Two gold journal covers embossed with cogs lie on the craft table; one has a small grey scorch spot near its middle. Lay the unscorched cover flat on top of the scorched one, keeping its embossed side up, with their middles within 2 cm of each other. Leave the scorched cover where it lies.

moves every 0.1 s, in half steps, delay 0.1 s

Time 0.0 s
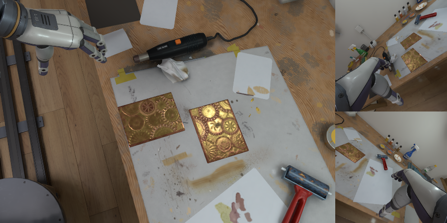C569 R520617221500600500595500530096t515488623i521606624m504606625r487607622l472604602e471611147 L462624322500600500405500470096t515512623i521394624m504394625r487393622l472396602e385608371

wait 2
Li501500500r500511501l500502501
Li502500500m501500500r500542494l502524507
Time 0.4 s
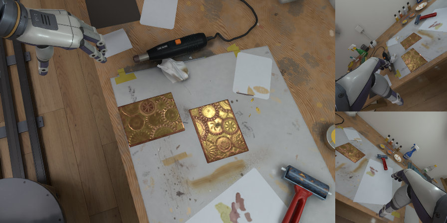C569 R520617221500600500595500530096t515488623i521606624m504606625r487607622l472604602e471611147 L462624322500600500405500470096t515512623i521394624m504394625r488394622l472396602e385608371

Li502500500m502500500r502563467l506554496
Lr503549448l507560468
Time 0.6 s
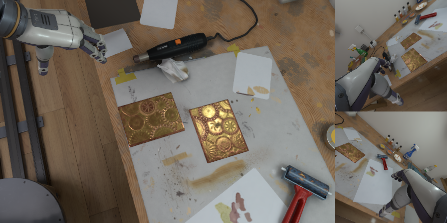C569 R520617221500600500595500530096t515488623i521606624m504606625r487607622l472604602e471611147 L462624322500600500405500470096t515512623i522395624m505394625r487424619l473412608e385608371

Lr502522458l505537455
Lr501503481l501510466
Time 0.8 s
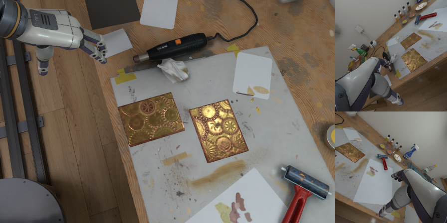C569 R520617221500600500595500530096t515488623i521606624m504606625r487607622l472604602e471611147 L462624322500600500405500470096t515512623i523394624m506394625r490460580l478459585e385608371

Ll500500486
Lt500499500i501501500m500501500r500499495l500499494
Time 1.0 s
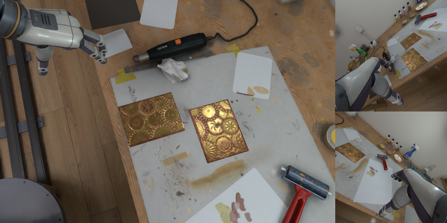C569 R520617221500600500595500530096t515488623i521606624m504606625r487607622l472604602e471611147 L462624322500600500405500470096t515512623i523394624m506394625r490461571l478462564e385608371

L511508495502500493500t500488501i500515501m500512500
L527520485506500480500i500515501
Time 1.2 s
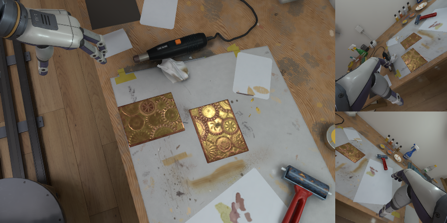C569 R520617221500600500595500530096t515488623i521606624m504606625r487607622l472604602e471611147 L462624322500600500405500470096t515511623i524396625m506395625r490460568l478461561e385608371

L550538474509500472500t500486501i500513500m500512500
L570552466510500470500t500488500i500511500m500512500
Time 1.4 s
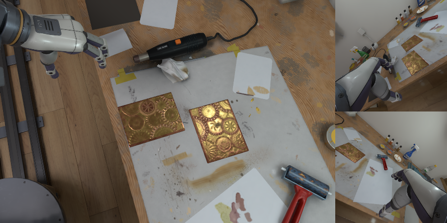C569 R520617221500600500595500530096t515488623i521606624m504606625r487607622l472604602e471611147 L465626320508600502405508470079t515501624i523409625m506405625r490460566l479461560e386610370

L583562462509500469500t500487500i500512500m500512500
L587566463510500468500t500488500i500512500m500512500
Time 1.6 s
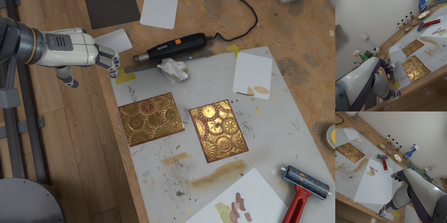C569 R520617221500600500595500530096t515488623i521606624m504606625r487607622l472604602e471611147 L473631317518598506406518470064t515493624i523416625m506412625r490460566l479461560e388614368

L585570467510500468500t500489500i500512500m500512500
L584572472510500468500t500490500i500512500m500512500
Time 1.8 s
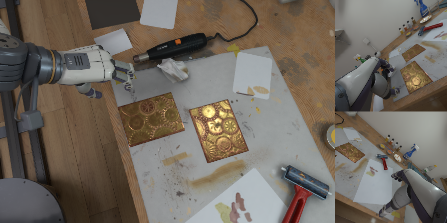C569 R520617221500600500595500530096t515488623i521606624m504606625r487607622l472604602e471611147 L482638313528596509409529471049t515486624i523423625m506420625r490460566l479461560e392620364

L584578477510500468500t500491500i500505500m500512500e520558461
L581580486509500469500t500492500i500504500m500505500e515554461
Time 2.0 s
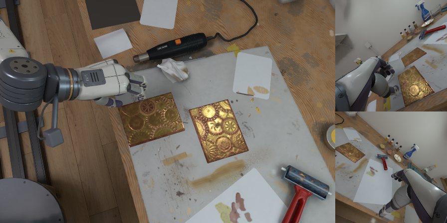C569 R520617221500600500595500530096t515488623i521606624m504606625r487607622l472604602e471611147 L491645311538592512413540472035t515480625i523431626m506428625r490460566l479461560e395626360

L568574495509500469500t500497500m500504500e505552465
L548562501510500468500t500501500i500501500m500501500e493548470
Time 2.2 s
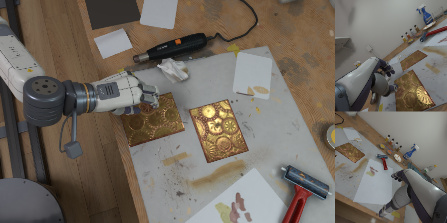C569 R520617221500600500595500530096t515488623i521606624m504606625r487607622l472604602e471611147 L499652310547587515417549474028t515475625i523432626m506432625r490460566l479461560e397631357

L528538503509500475500t500495499i500504499m500505499r500500499l500500499
L510518502503500486500t500499500i500501500m500501500
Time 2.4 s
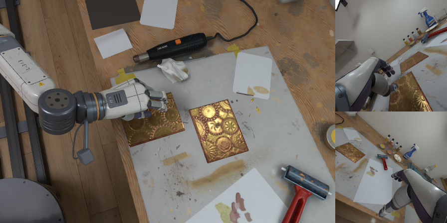C569 R520617221500600500595500530096t515488623i521606624m504606625r487607622l472604602e471611147 L503658310556581518423559476028t515476625i523433625m506433625r490460566l479461560e397636354

L503504503t500494499i500503499m500502499
Lt500500501i500499500m501498500l501500500
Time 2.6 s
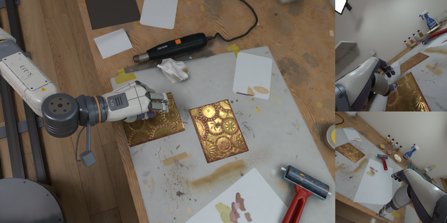C569 R520617221500600500595500530096t515488623i521606624m504606625r487607622l472604602e471611147 L504659310559579518425561476023t515473624i523435625m506435625r490460566l478461559e396638352

Lr500500501
hold
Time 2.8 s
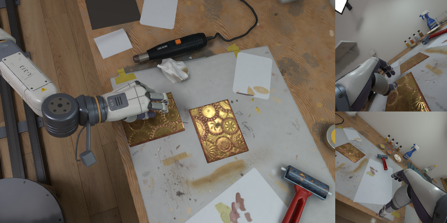C569 R520617221500600500595500530096t515488623i521606624m504606625r487607622l472604602e471611147 L504659310559579518425561476022t515472624i523435625m506434625r490460566l479461559e396638352

hold
L500510500t500500499
L500528500
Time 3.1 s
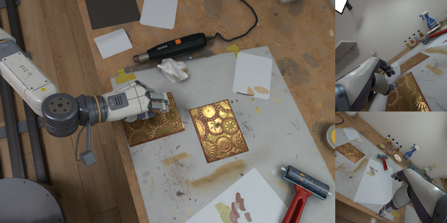C569 R520617221500600500595500530096t515488623i521606624m504606625r487607622l472604602e471611147 L504659310559579518425561476024t515473625i523434625m507433625r490460566l479461559e396638352

L499538499501498501500
L499534499
